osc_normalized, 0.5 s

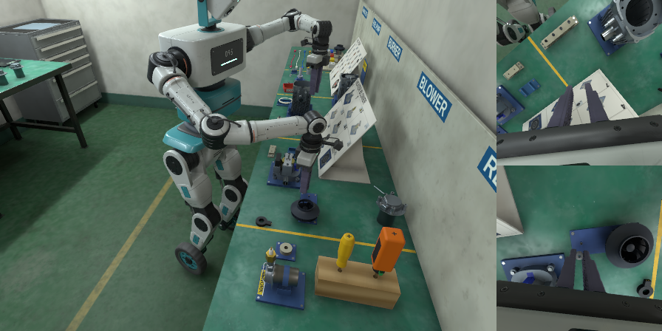R 553 -123 41, 0 0 -100, 11 -99 0, 14. L 380 329 217, 0 0 -100, 10 99 0, 26. Base. Camera 813 -912 713, -43 69 -58, 84 54 0

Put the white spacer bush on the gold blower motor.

[-0.355, 0.272, 0.481, 0.000, 0.000, 0.000, 1.00, 0.000, 0.000, 0.000, 0.000, 0.000, 0.000, 0.60, 0.000, 0.000, 0.000]
